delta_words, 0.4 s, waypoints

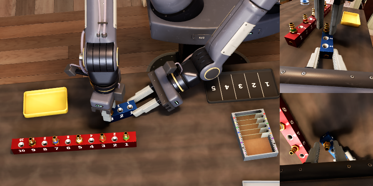R -114 1028 665, 0 100 0, 23 0 97, 32. L -48 1056 695, -86 41 -31, -34 0 94, 30. Camera 1074, -3 82 57, 100 3 0

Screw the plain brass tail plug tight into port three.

R left 9 up 62 near 3 ccw 1 L near 1 tipaway 0 open 26
